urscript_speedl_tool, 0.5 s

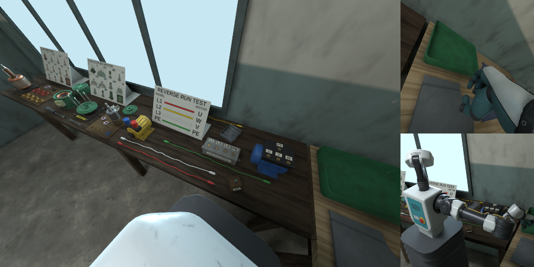R 623 524 -1, 11 99 -8, 76 -4 65, 8, tips 17 31 106, 18 63 108, 6 43 74, -10 40 66, -22 39 60. Base. Head 36 51. Camera 1525, 0 77 63, 100 1 0

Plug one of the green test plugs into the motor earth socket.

speedl(in_tool([-0.034, -0.039, 0.088, -0.10, -0.17, -0.07]), a=5)
rq_move(235)
set_thumb([0.000, 0.000, 0.000])
set_index([0.000, 0.000, 0.000])
set_middle([0.000, 0.000, 0.000])
set_ring([0.000, 0.000, 0.000])
set_little([0.000, 0.000, 0.000])
set_base([0.000, 0.000, 0.000])
set_head([0.00, 0.00])
